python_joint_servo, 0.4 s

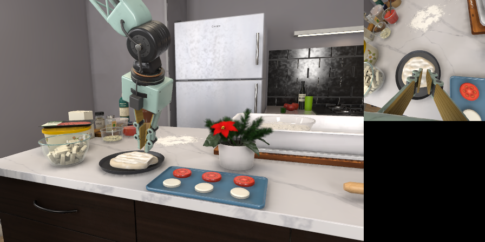R joints 62 41 101 38 50 97, 532 -593 82, 38 29 -88, -4 -94 -33, 15. Torso joints 161. Base. Camera -153 -986 286, 92 35 -17, 36 -93 -2
arm.servo_j([1.075, 0.714, 1.762, 0.665, 0.869, 1.686])
arm.gripper.move(0.015)
torso.move(0.161)
base.move(0.000, 0.000, 0.000)

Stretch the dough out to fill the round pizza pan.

arm.servo_j([0.949, 0.684, 1.727, 0.282, 0.807, 2.142])
